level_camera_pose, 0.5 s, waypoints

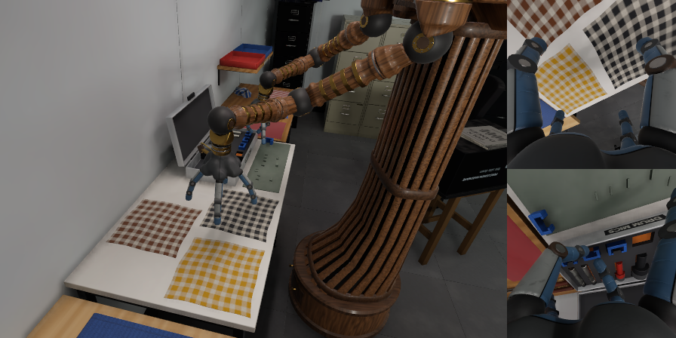R 49 697 1509, -16 99 5, -95 -14 -28, 19, tips 0 -19 179, 146 0 158, 0 19 179, -146 0 158. L -72 640 830, 0 100 0, 2 0 100, 195, tips 0 110 179, 110 0 179, 0 -110 179, -110 0 179. Base. Camera 1640, 3 53 85, 100 -6 0
R512674627484599505405486472019t500500500i500500500m500500500r500500500 L482660457500600500502500600195t500500500i500500500m500500500r500500500 B500500500

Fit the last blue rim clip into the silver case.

R527674644483598506435493424019m500500501
